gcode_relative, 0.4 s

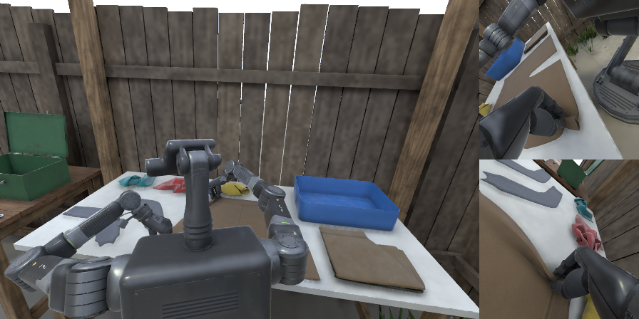R 720 -101 17, 0 0 -100, 50 87 0, 2, tips 16 33 125, 22 49 125, 3 51 126, -13 48 122, -27 49 109. L 393 134 17, 0 0 -100, 21 98 0, 0, tips 14 -39 125, 21 -52 126, 2 -50 125, -13 -47 122, -27 -49 109. Base. Camera -328 8 641, 91 -21 -35, -21 -98 4

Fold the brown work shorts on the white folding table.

T1 G91 G1 X0.0 Y-1.4 Z8.5 A0.0 B0.0 C0.0 S0.3
T2 G91 G1 X-2.0 Y-5.8 Z21.3
T2 M100 (index) -1.1 0.9 -0.9
